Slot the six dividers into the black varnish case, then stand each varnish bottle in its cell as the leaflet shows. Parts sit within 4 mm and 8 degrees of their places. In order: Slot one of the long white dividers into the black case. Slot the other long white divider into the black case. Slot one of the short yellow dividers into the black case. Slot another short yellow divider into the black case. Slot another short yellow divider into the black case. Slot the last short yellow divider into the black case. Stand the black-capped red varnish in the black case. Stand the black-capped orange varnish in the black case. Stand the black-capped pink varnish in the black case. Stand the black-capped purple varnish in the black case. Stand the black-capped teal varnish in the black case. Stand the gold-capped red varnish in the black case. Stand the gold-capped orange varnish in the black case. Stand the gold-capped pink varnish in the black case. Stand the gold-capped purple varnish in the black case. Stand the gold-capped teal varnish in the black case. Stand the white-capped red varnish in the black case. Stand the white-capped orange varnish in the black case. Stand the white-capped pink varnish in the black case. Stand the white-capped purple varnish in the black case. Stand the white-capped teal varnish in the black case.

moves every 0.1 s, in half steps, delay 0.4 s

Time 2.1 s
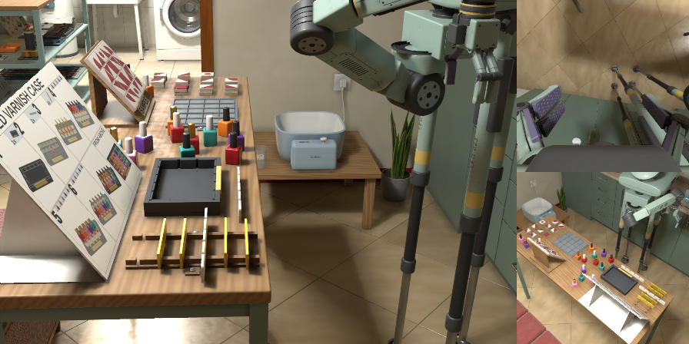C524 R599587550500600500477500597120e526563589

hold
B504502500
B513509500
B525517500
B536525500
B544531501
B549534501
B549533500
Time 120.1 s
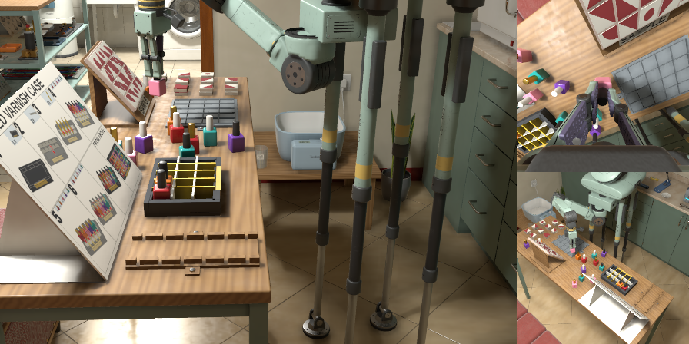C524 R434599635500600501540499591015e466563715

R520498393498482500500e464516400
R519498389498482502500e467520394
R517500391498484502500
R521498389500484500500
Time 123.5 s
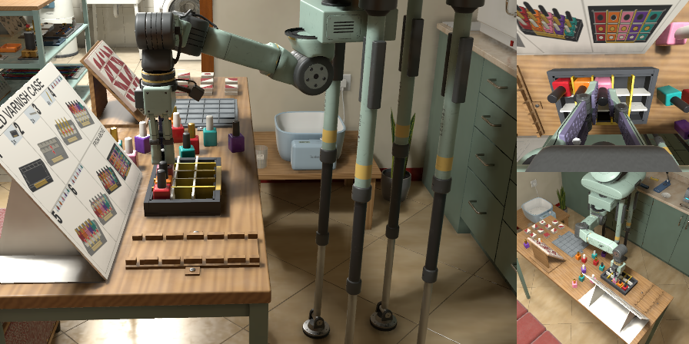C524 R450619547500600500497500600015e453577635

hold
hold
hold
R500496500
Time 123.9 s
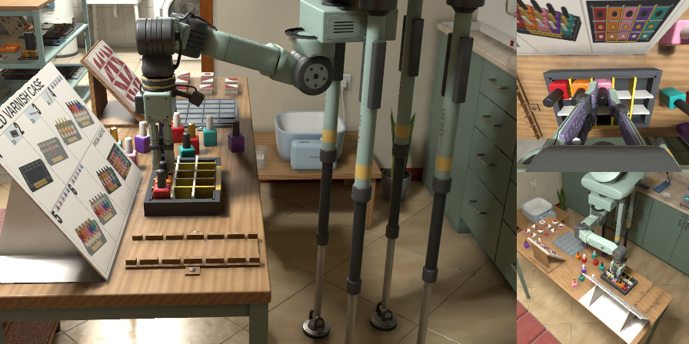C524 R450622547501600500497500600015e453578636

R500478500
R502460500
R504446506
R511448517500498500500
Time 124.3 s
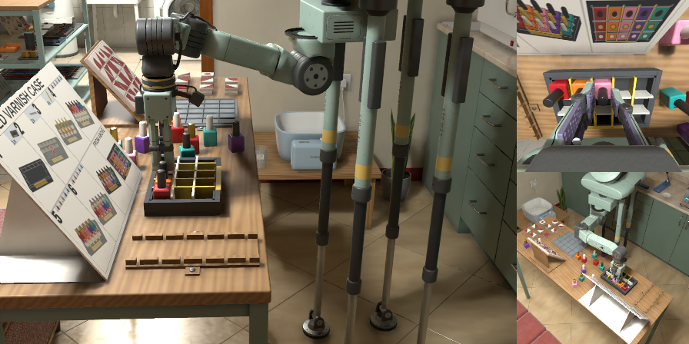C524 R450622547500600500497500600026e453578636

R523464543500494500500
R538488568500490500500
R548498589500486500500
R554500599500486500500
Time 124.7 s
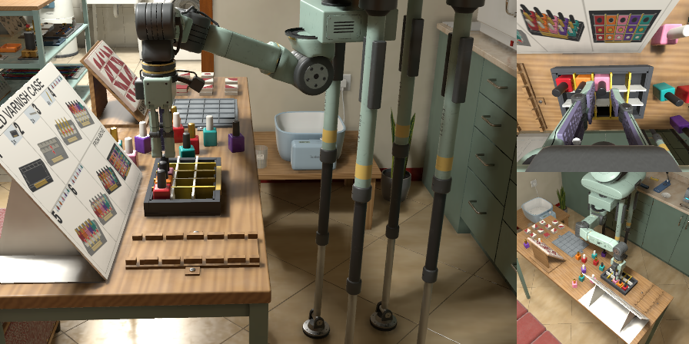C524 R451613548501600500497500600026e454575635

R556500601502486500500e488488593
R556502601502484498500
R556502603502484498500
R556502603502484498500
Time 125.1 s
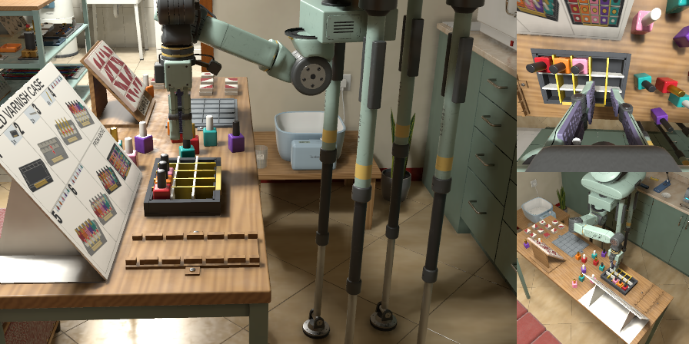C524 R459610563500600499489501599026e451571648

R558500603502484498500
R556500597504486498500
R547502585504488498500
R538504568502490498500
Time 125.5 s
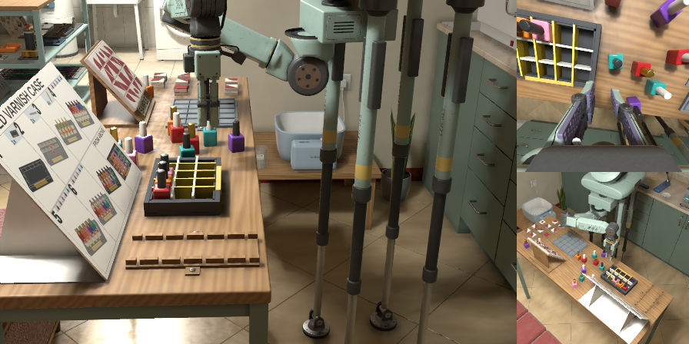C524 R471610584499600499478501598026e449570668

R523512543502494498500
R511520519
R504518506
R502512502
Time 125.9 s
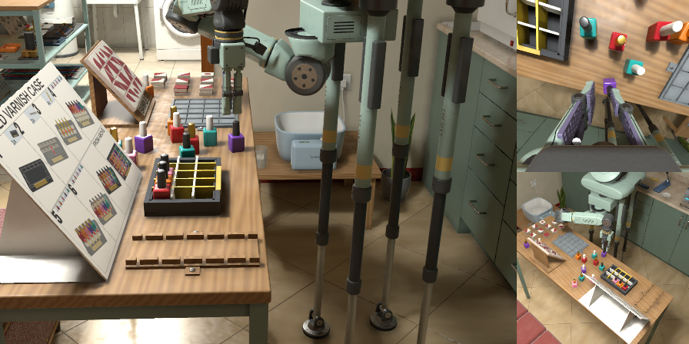C524 R482610603499600499468501595026e449571683

hold
hold
hold
R500512500
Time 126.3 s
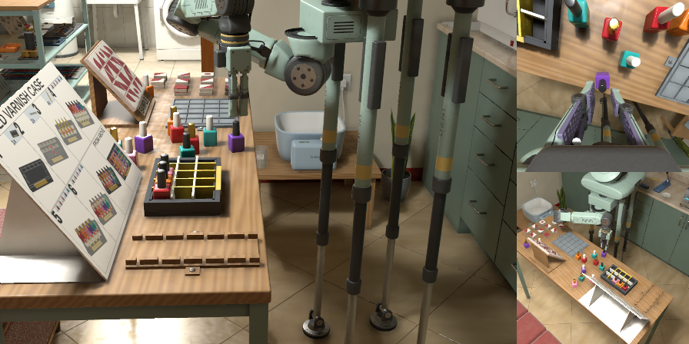C524 R484614607500600500467500594026e449574688

R500526500
R500536500500498500500
R500536500
R500532498
R500526500
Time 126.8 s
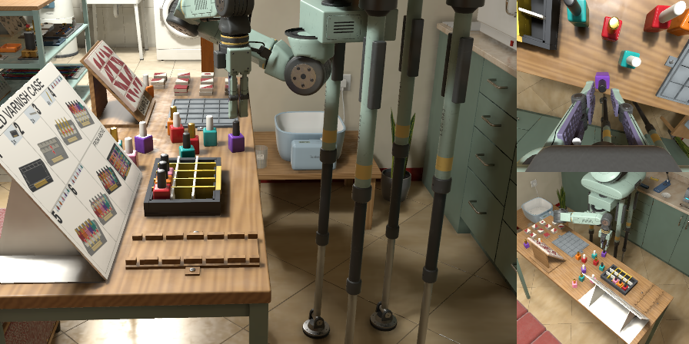C524 R484615607500600500467500594026e449575688

R500516500
R500506500
hold
R500500500500500500481
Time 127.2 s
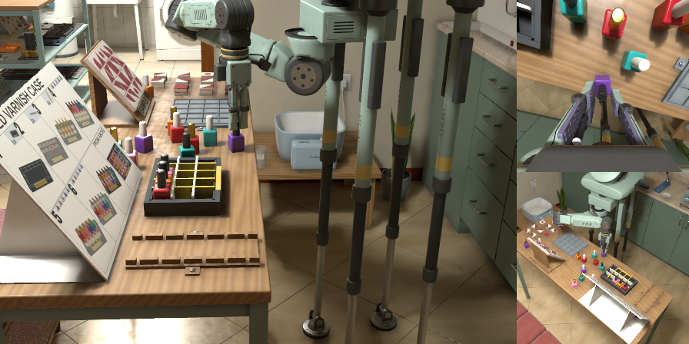C524 R484622607500600500466500594026e447578688

hold
hold
hold
hold
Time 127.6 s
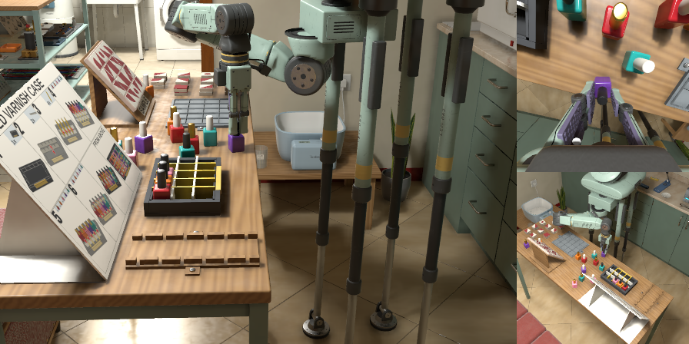C524 R484624607500600500466500594026e447579688

hold
hold
hold
R500498500
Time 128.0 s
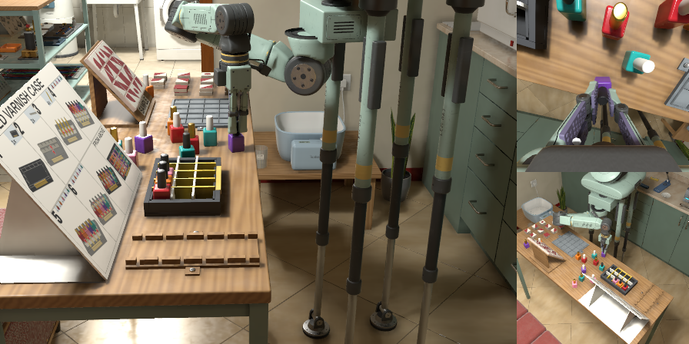C524 R484624607500600500466500594015e447579688

R500482500
R500462500
R500436498
R496418492500502500500e515458489
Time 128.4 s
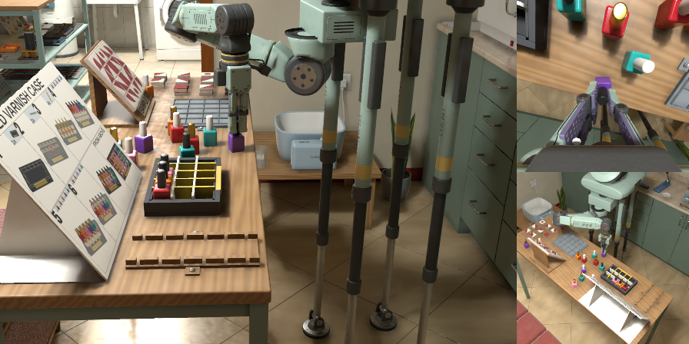C524 R484624607500600500466500594015e447579688

R482416473500506500500e515454477
R469430454500508500500e512460461
R454454435502510500500
R445474419500512502500
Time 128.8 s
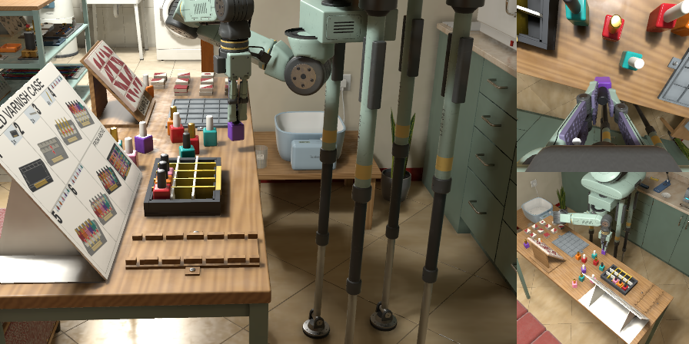C524 R484614607500600500466500594015e448576688

R443488415500514502500
R439492412498516502500
R439494412498516502500
R441494411498514502500
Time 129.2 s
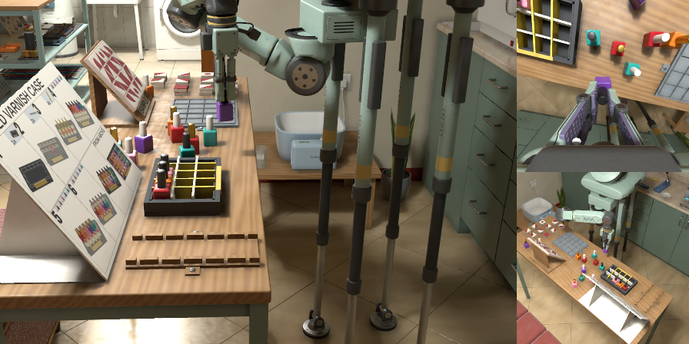C524 R477601596501600501472499596015e451568680

R441494411498514502500
R439496414498516502500
R447498425498514502500
R458500436498510502500
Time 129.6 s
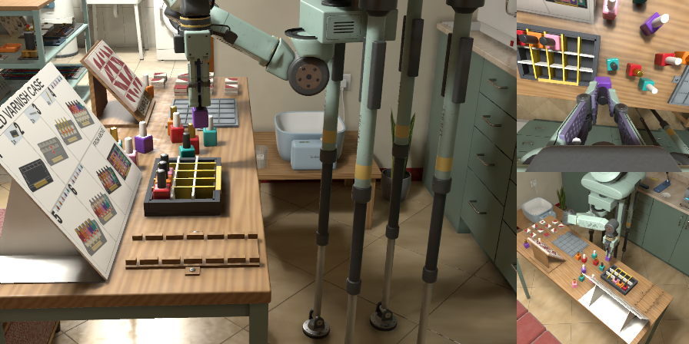C524 R464599578501600501483499599015e451565665

R471510458498506504500
R485518479498504502500
R494520494
R498514498
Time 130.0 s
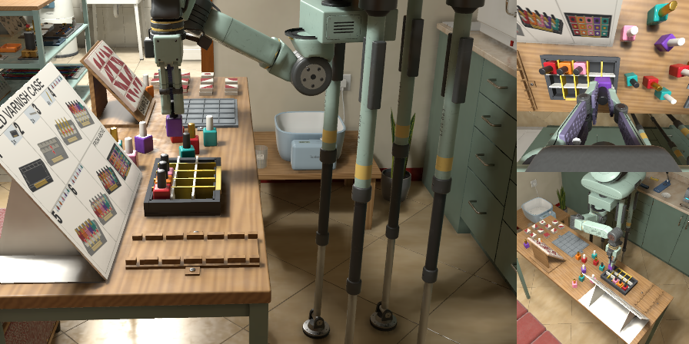C524 R453598561501600501493499600015e454566648

R500508500
R500504500
hold
hold
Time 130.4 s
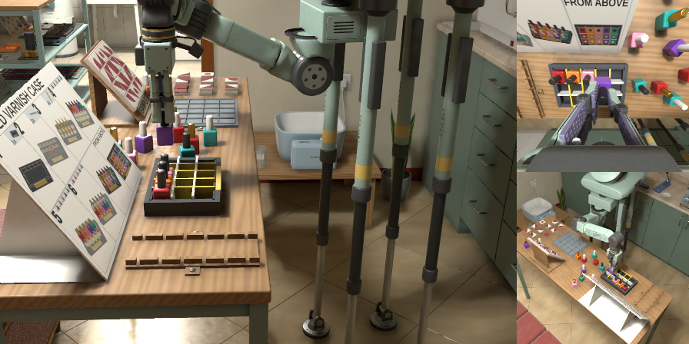C524 R450601557500600500495500600015e455568642

hold
R500516500502500500500
R500534500
R498550500
R498554500
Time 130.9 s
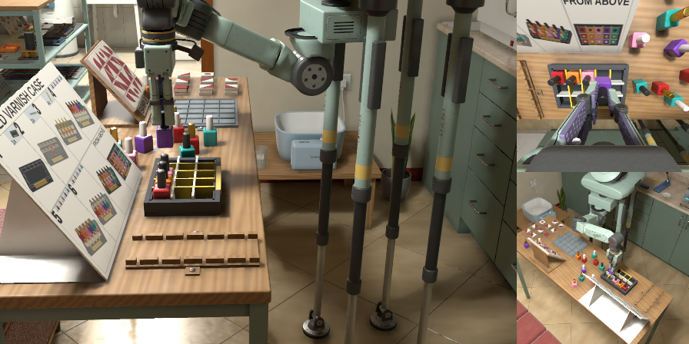C524 R450602557500600500495500600015e454568643

R500544500
R502532500
R502528500
R500532500
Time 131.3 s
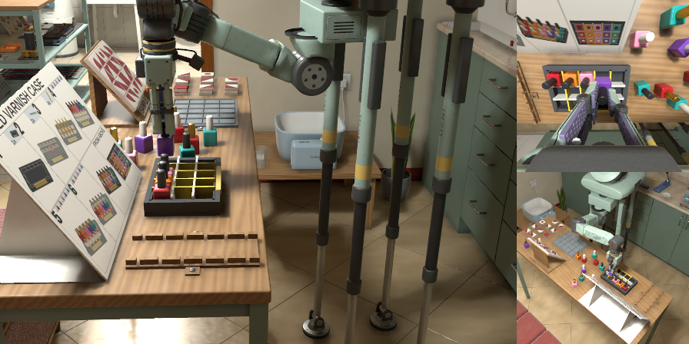C524 R450608557500600501495499600015e453571643

R500532500
R500528502
R500514500
hold
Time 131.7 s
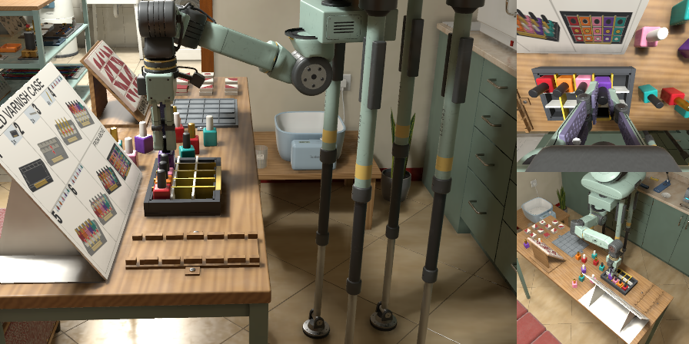C524 R450616557500600501495499600015e451574644

hold
R500502500502500500512
hold
hold
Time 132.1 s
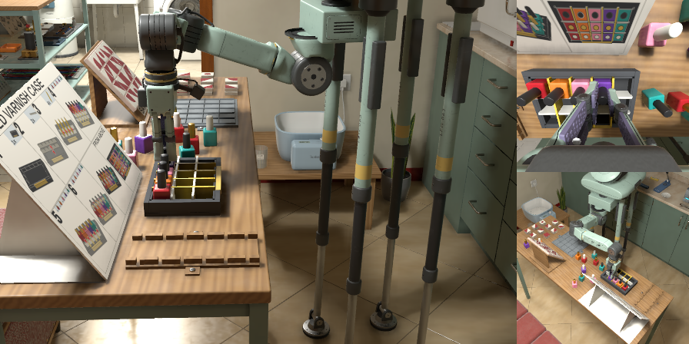C524 R450621557500600501495499600015e450577645

hold
hold
hold
R500490500
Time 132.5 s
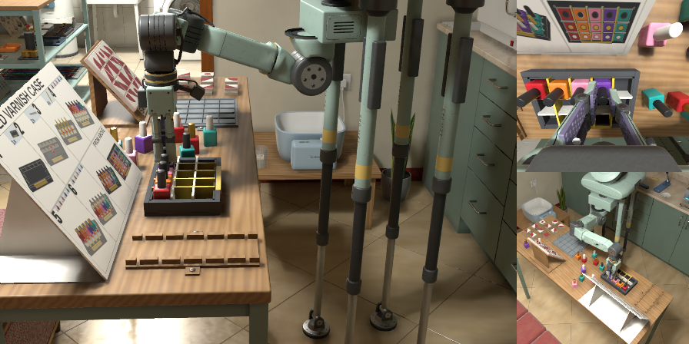C524 R450621557500600502495498600022e450577645

R500470500
R502452504500498500500
R503444510500496500500
R506456530500492500500
R513478555498488500500
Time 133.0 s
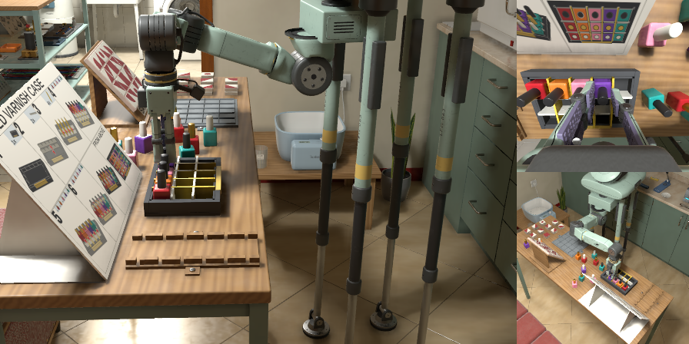C524 R450621557500600502495498600027e450577645

R519494579498482500500
R522500597500476500500e486496599
R524502597500476498500
R521502583500480498500
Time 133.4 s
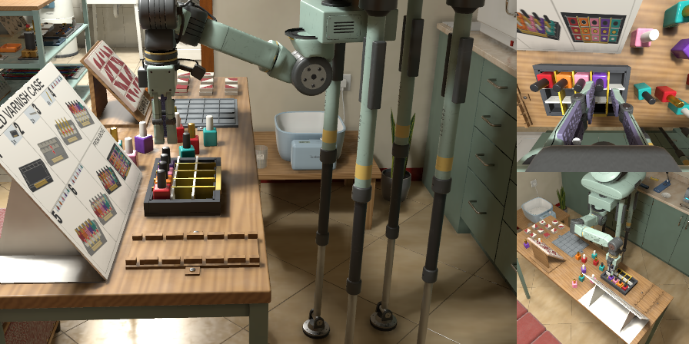C524 R450611560500600501492499600027e451572646

R514508559500486498500
R508518530502492500500
R503522510
R500516502
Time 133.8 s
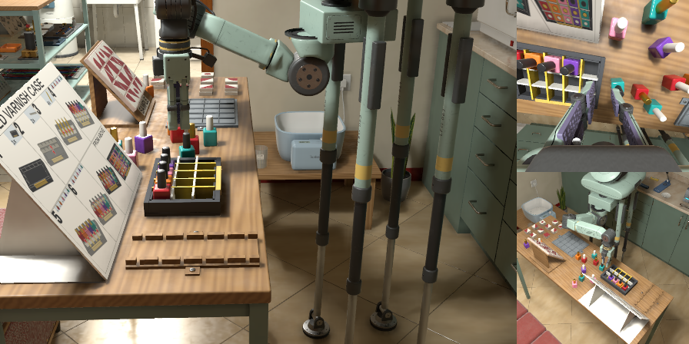C524 R455610578499600500477500597027e448571665

R500508502
hold
hold
hold
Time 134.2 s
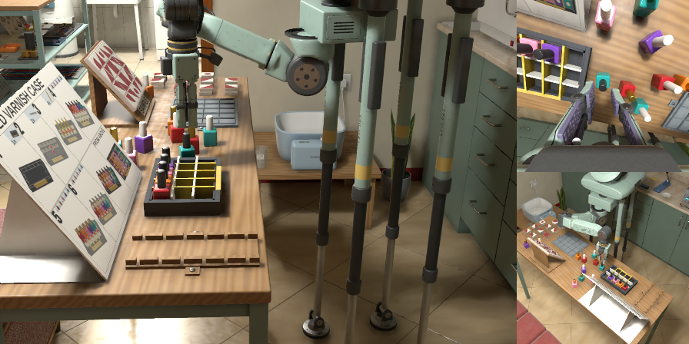C524 R457613586499600500470500595027e447573673

R500512500500502498500
R500524500
R500534500500502500500
R500536500
R502534500
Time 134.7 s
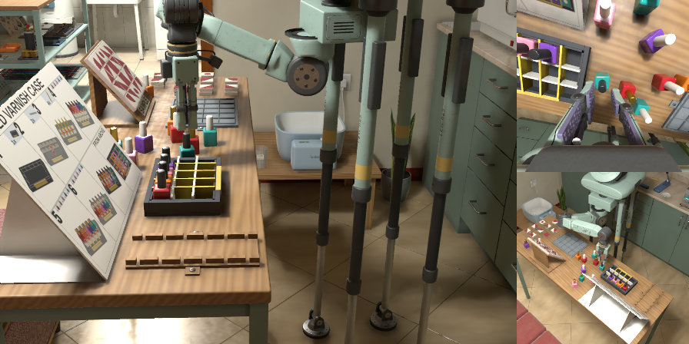C524 R457614586500600500470500595027e447574673

R500526500
R500514500
R500506500
hold
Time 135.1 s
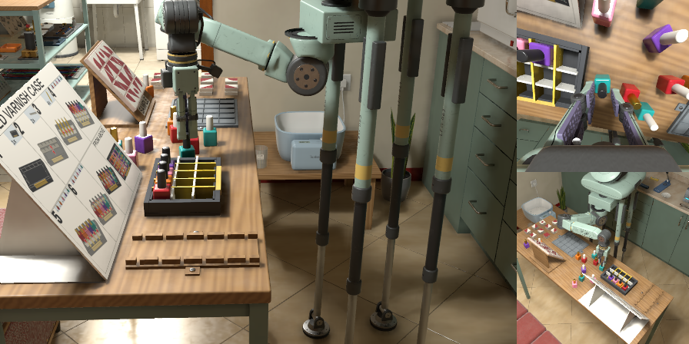C524 R457620586500600500472500596027e446577674

hold
R500500500500500500480
hold
hold
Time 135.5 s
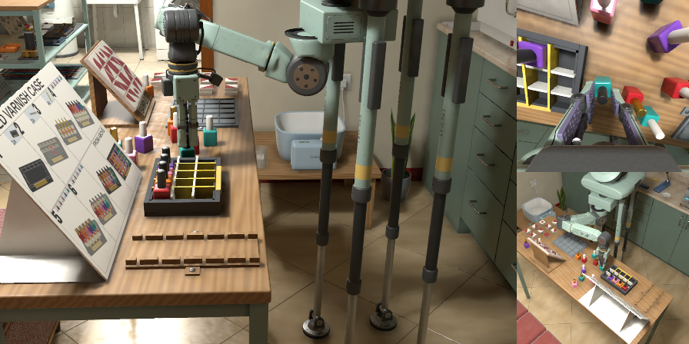C524 R457624586500600500472500596027e445578674

hold
hold
hold
hold
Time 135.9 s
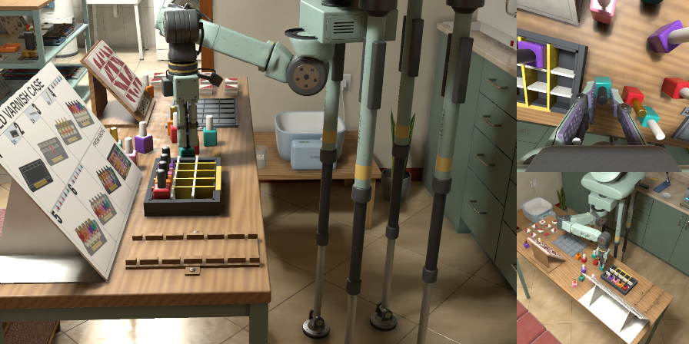C524 R457624586500600500472500596020e445579674

hold
R500498500
R500484500
R500464500
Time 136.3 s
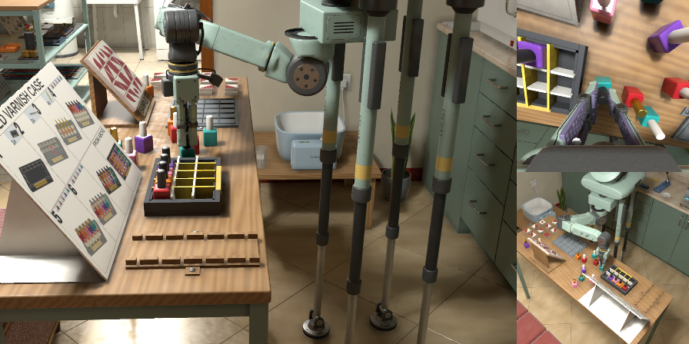C524 R457624586500600500472500596015e445579674

R500440498
R500424496500502500500
R493416484500506500500
R486422469500510500500
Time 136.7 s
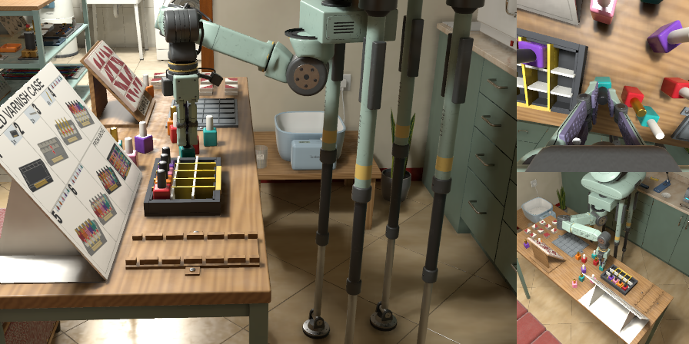C524 R457623586500600500472500596015e446578674

R479440447500518500500
R474462431500524500500
R472478430500526502500
R477490443500520502500
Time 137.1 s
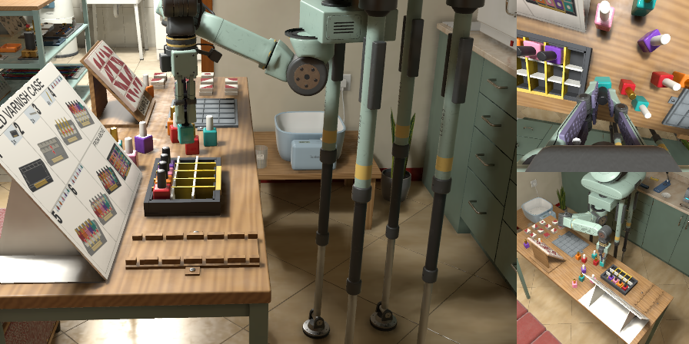C524 R456608585500600500473500596015e448572672

R486504463500512502500
R491516481498508502500
R496518492
R498514500
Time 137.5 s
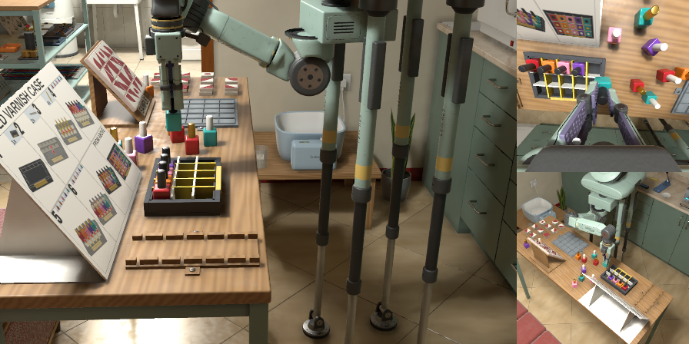C524 R451599572501600500489500599015e452566657

R500508500
hold
hold
hold
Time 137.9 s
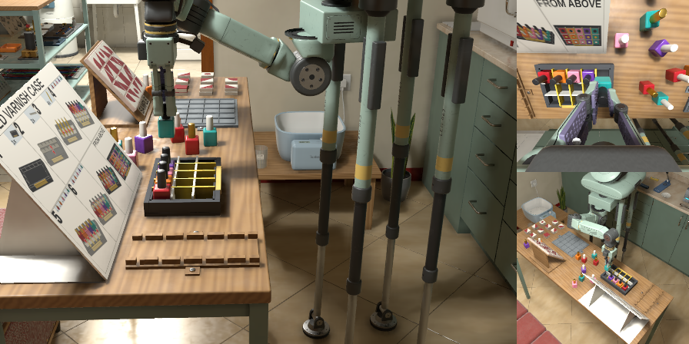C524 R449600567500600500495500600015e452567653

R502516502
R502534502
R500550502
R500554500
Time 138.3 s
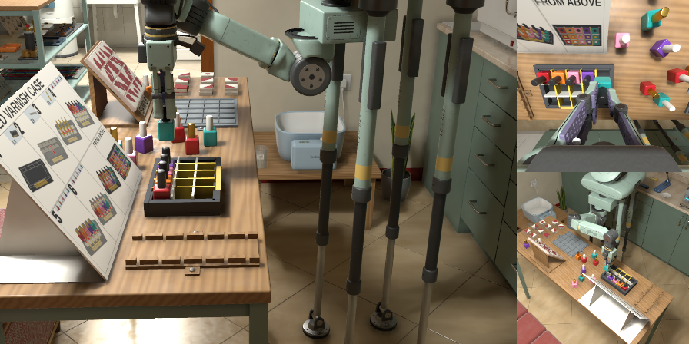C524 R449601567500600500495500600015e452567653

R500546500
R500534500
R500530500
R502530500
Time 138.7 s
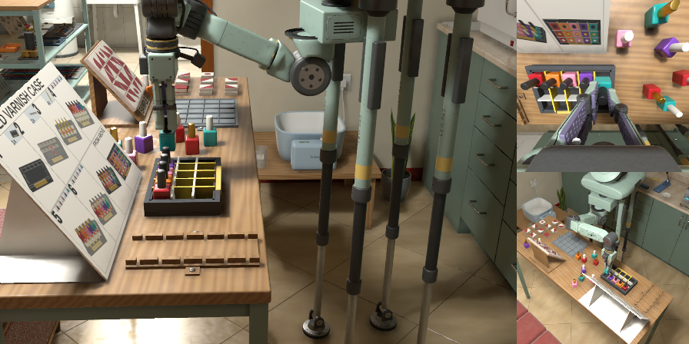C524 R449609567500600500495500600015e450570654

R502530500e496506506
R500526500
R500516500
hold
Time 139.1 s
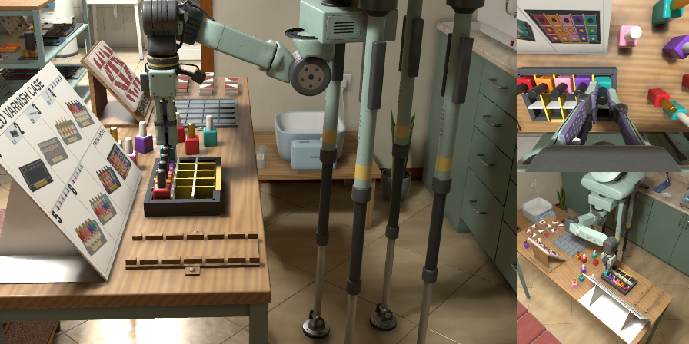C524 R449617567500600500495500600015e448574655

hold
R500502500500498500512
hold
hold
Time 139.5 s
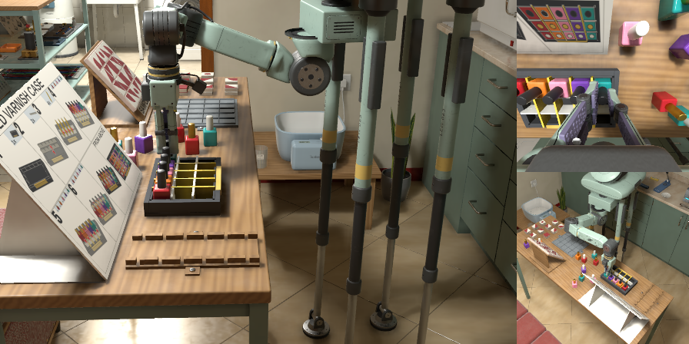C524 R449621567500600500495500600015e448575656

hold
R500488500
R500470500
R502454508
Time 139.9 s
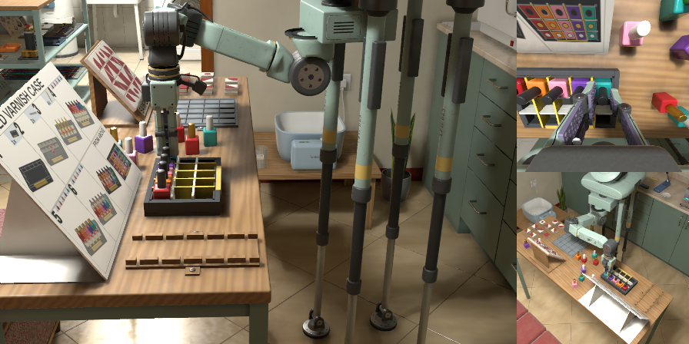C524 R449622567500600500494500600026e448575656

R505446522
R511454547500498500500
R519474575500496500500
R522494595500494500500
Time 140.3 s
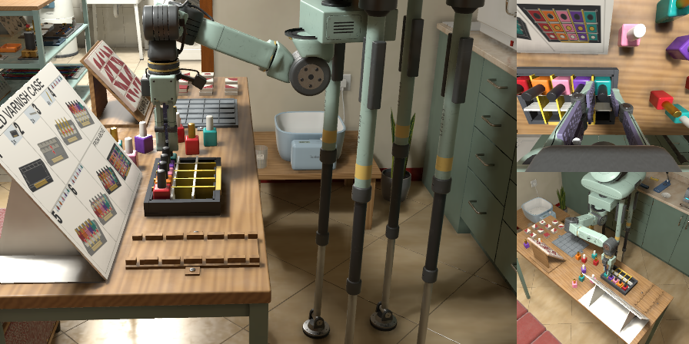C524 R450618567500600500494500600027e448574656

R524500605502494498500
R524502603502494498500
R524504593502494498500
R516508569
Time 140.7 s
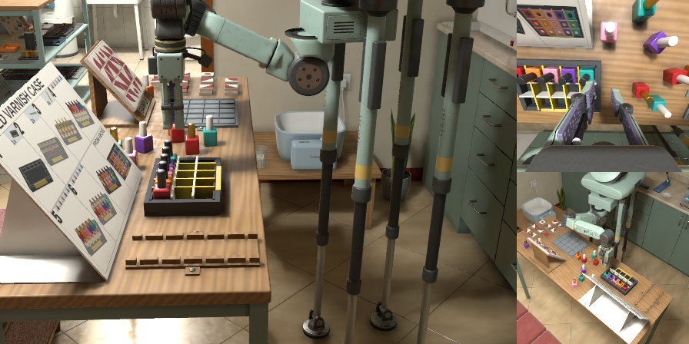C524 R452610579499600499492501600027e449570665

R510518539
R505520516
R502516506
R500508502
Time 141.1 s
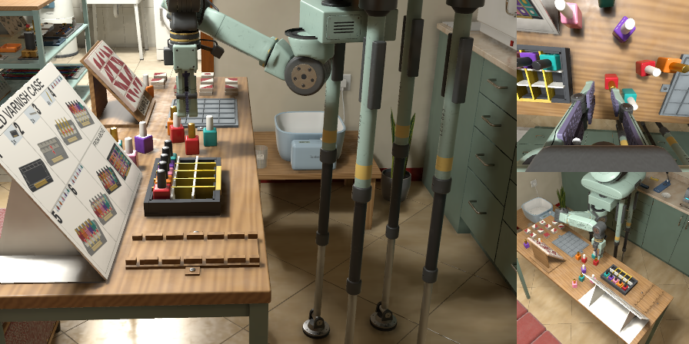C524 R457610599499600499488501599027e450571685

hold
hold
hold
R500512500500498500500
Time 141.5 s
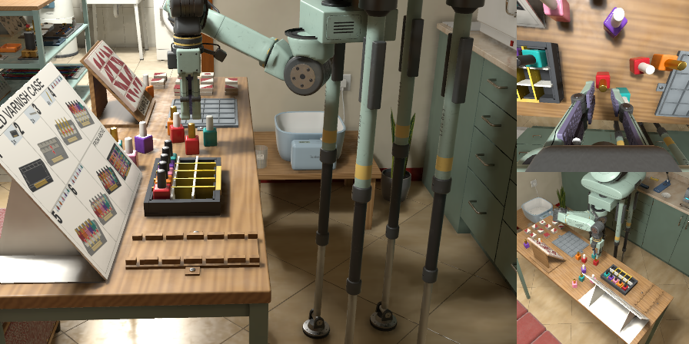C524 R458614603500600500488500599027e450573690

R500524500
R500534500
R500538500
R500532500
R500524500
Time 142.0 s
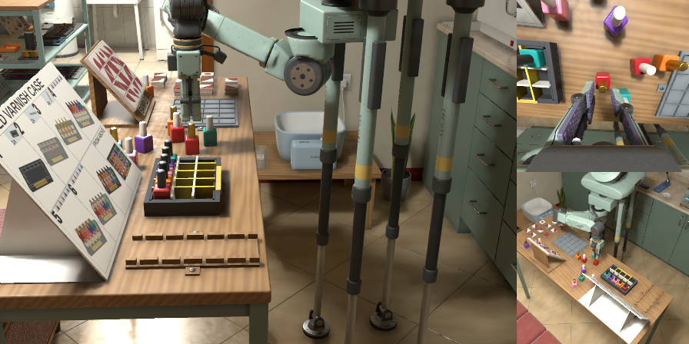C524 R458616603500600500487500599027e449574690

R500514500
R500508500
hold
hold
